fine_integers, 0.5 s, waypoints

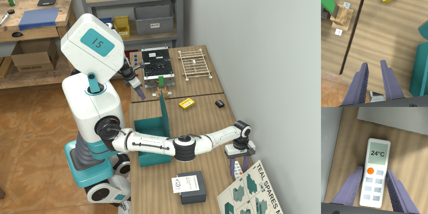R 544 -504 19, -6 -20 -98, -95 31 0, 50. L 327 108 146, 30 1 -96, 3 -100 0, 26. Base. Camera -91 -1046 1212, 30 66 -69, 89 -46 -5
54421,-50444,1878,17468,-23981,1899,5029,32666,10819,14626,-31020,-490,-4706,2636,0,0,0

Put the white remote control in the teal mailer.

54646,-49285,6584,17477,-23980,1897,3519,32728,10787,14585,-31020,-488,-4703,2636,25,42,-2
